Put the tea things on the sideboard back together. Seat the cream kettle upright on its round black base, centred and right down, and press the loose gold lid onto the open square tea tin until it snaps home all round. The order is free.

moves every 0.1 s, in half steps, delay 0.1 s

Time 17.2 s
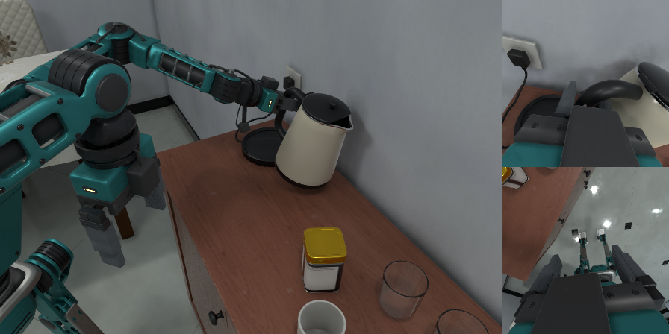C539 R459602339500600500467500406094e414558281 L527634479581543539545496411035e416591484

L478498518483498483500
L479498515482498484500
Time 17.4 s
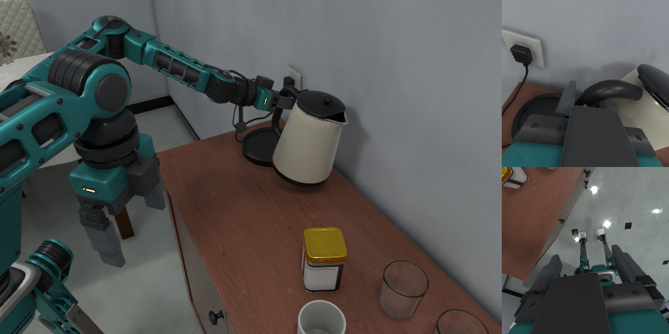C539 R459602339500600500467500406094e414558281 L525635481583541537545488411035e413588484

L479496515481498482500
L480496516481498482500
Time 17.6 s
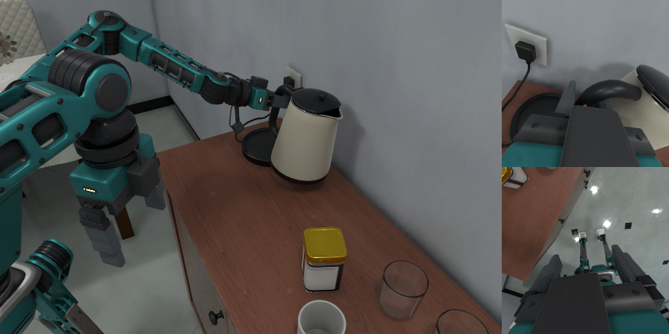C539 R459602339500600500467500406094e414558281 L523635483585538535545482412036e411585485

L480498516482498484500
L480498516482496484500
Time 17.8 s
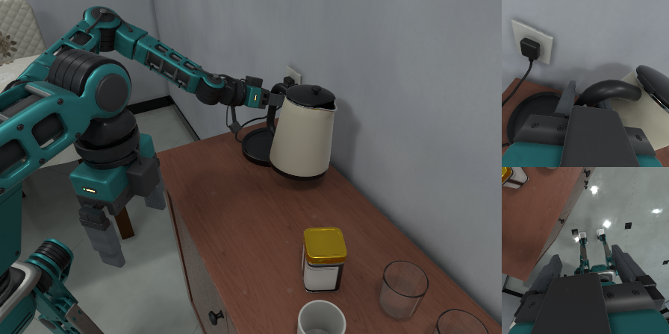C539 R459602339500600500467500406094e414558281 L521635485588535533543474414036e409584485

L483498514484496487500
L488496510488498489500
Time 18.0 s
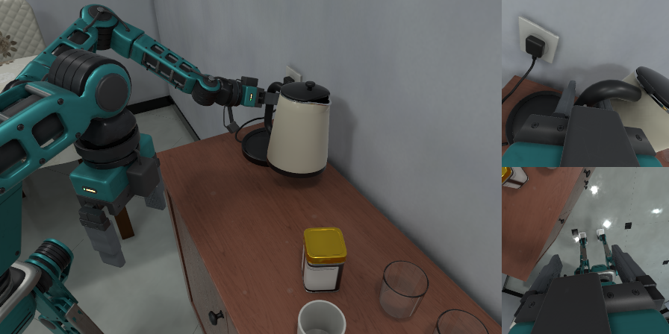C539 R459602339500600500467500406094e414558281 L518636487589531532542466416036e406583486

L493494503491500492500
L497494500
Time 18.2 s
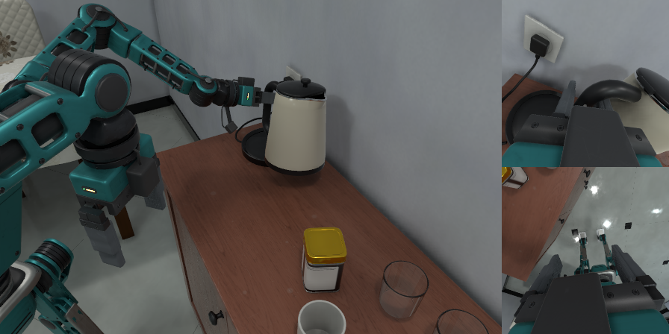C539 R459602339500600500467500406094e414558281 L517636488590529532542463417036e405582486

hold
hold
